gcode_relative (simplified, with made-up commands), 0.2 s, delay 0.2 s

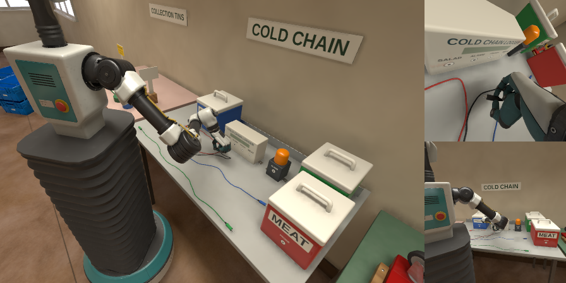R 257 -526 50, -9 12 -99, -13 -99 -10, 1, tips 14 35 106, 19 56 108, 6 45 63, -10 43 55, -22 42 50. Base. Camera -613 -629 771, 79 14 -60, 20 -98 4

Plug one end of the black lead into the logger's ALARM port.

G91 G1 X0.7 Y-0.1 Z0.2 A-2.6 B-6.7 C-9.8 S0.0
